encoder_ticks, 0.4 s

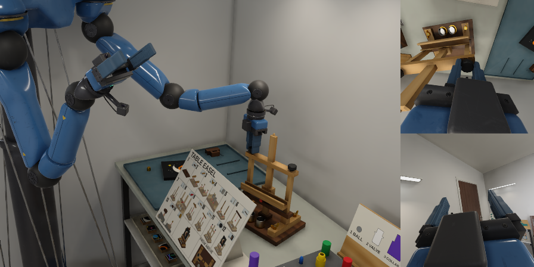R joints 8 10 144 -1 -28 0, 529 -278 731, 80 -11 59, -14 -99 0, 94. L joints 9 45 61 0 -107 -143, 670 312 281, 0 0 -100, -72 69 0, 29. Torso joints 797. Base. Camera 1005 -1078 943, -34 85 -40, 92 38 3
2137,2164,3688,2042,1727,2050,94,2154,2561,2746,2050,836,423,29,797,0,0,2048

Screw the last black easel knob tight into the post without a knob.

2137,2164,3689,2042,1726,2050,94,2154,2559,2751,2050,833,367,0,797,0,0,2048
